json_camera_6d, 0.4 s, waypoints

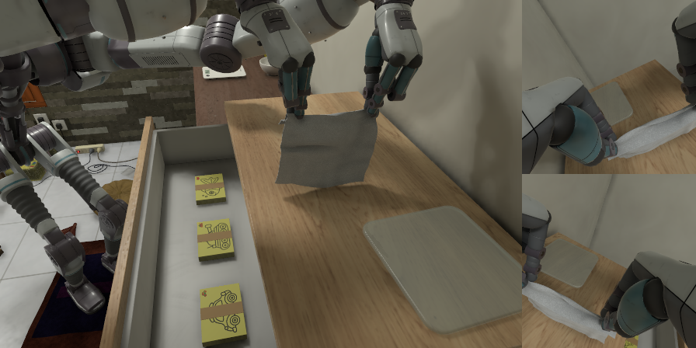R 61 -115 551, 17 77 62, 27 57 -78, 0, tips 18 49 154, 26 61 154, 9 56 78. L 211 -129 586, -14 81 58, -25 -59 77, 0, tips 20 -48 154, 25 -65 155, 9 -56 78. Camera 1377, 1 -79 -62
{"right": {"position": [0.061, -0.115, 0.551], "rotation": [0.949, -0.297, 0.107, 0.266, 0.569, -0.778], "gripper": 0.000, "thumb": [0.018, 0.049, 0.154], "index": [0.026, 0.061, 0.154], "middle": [0.009, 0.056, 0.078]}, "left": {"position": [0.211, -0.129, 0.586], "rotation": [-0.958, 0.041, -0.285, -0.253, -0.591, 0.766], "gripper": 0.000, "thumb": [0.020, -0.048, 0.154], "index": [0.025, -0.065, 0.155], "middle": [0.009, -0.056, 0.078]}}

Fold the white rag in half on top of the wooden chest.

{"right": {"position": [0.045, -0.155, 0.600], "rotation": [0.949, -0.295, 0.108, 0.266, 0.569, -0.778], "gripper": 0.000, "thumb": [0.026, 0.090, 0.135], "index": [0.033, 0.026, 0.135], "middle": [0.009, 0.056, 0.078]}, "left": {"position": [0.195, -0.176, 0.630], "rotation": [-0.958, 0.038, -0.286, -0.253, -0.589, 0.768], "gripper": 0.000, "thumb": [0.027, -0.087, 0.136], "index": [0.033, -0.027, 0.135], "middle": [0.009, -0.056, 0.078]}}
